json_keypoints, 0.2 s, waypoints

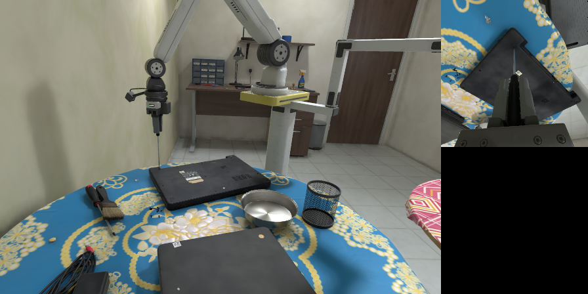R 498 -157 171, 0 0 -100, -84 -55 0, 11. Camera 924 524 401, -69 -64 -34, -69 72 4
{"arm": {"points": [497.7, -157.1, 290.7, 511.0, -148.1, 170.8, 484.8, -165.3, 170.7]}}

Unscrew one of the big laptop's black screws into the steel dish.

{"arm": {"points": [497.5, -158.0, 292.2, 505.6, -151.4, 172.3, 489.7, -163.6, 172.2]}}
